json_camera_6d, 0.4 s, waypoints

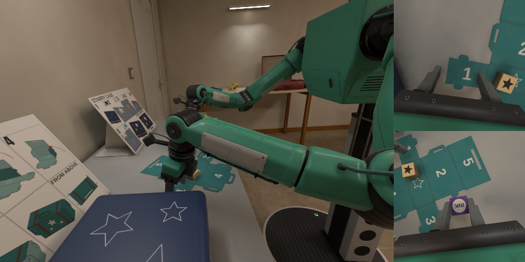R -52 37 748, -24 97 -8, -81 -16 57, 33. L -60 169 517, -15 87 46, 39 -38 84, 72. Base. Camera 357, -6 -94 -34
{"right": {"position": [-0.052, 0.037, 0.748], "rotation": [-0.536, -0.202, -0.820, -0.809, -0.156, 0.567], "gripper": 0.033}, "left": {"position": [-0.060, 0.169, 0.517], "rotation": [-0.908, -0.306, 0.287, 0.393, -0.380, 0.838], "gripper": 0.072}, "base": [0.000, 0.000, 0.000]}

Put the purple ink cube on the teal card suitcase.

{"right": {"position": [0.003, 0.069, 0.673], "rotation": [-0.512, -0.195, -0.836, -0.829, -0.141, 0.541], "gripper": 0.020}, "left": {"position": [-0.060, 0.169, 0.517], "rotation": [-0.908, -0.307, 0.287, 0.393, -0.379, 0.838], "gripper": 0.072}, "base": [0.000, 0.000, 0.000]}
